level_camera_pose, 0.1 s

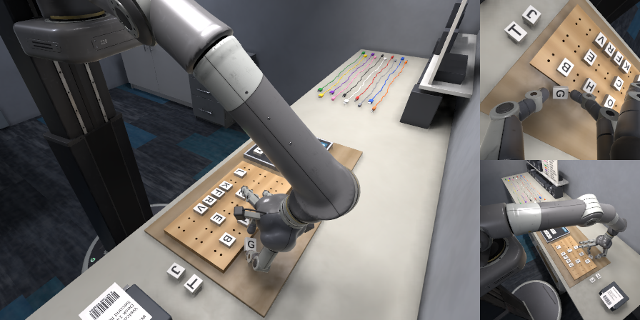R 21 532 387, -40 87 30, 6 -30 95, 38, tips 0 -32 175, 30 123 159, 0 29 178, -30 125 157. Camera 1373, -1 60 80, 100 2 0
R505633347460587530506470595038t500500500i500500500m500500500r500500500

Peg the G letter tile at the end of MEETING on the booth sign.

R506634347461587529506471596037t500501500i500502498r500501500
